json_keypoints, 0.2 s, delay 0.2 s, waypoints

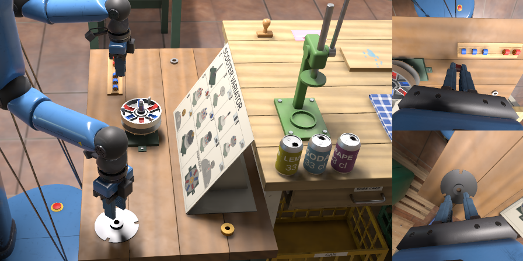R 327 -427 72, 0 0 -100, 65 76 0, 28. L 351 120 101, 1 1 -100, 18 98 1, 13. Base. Camera 357 -1367 1169, 12 74 -66, 99 -12 6
{"right": {"points": [326.9, -426.1, 191.9, 311.6, -445.0, 71.9, 343.0, -408.1, 71.9]}, "left": {"points": [350.3, 118.5, 221.1, 354.1, 136.0, 101.3, 348.2, 103.7, 100.9]}, "base": [0.0, 0.0, 0.000]}

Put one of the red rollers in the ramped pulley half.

{"right": {"points": [327.0, -426.3, 191.8, 311.7, -445.1, 71.8, 343.2, -408.2, 71.8]}, "left": {"points": [361.7, 56.6, 239.0, 365.2, 66.2, 119.1, 358.7, 47.3, 119.0]}, "base": [0.2, 0.5, 0.000]}
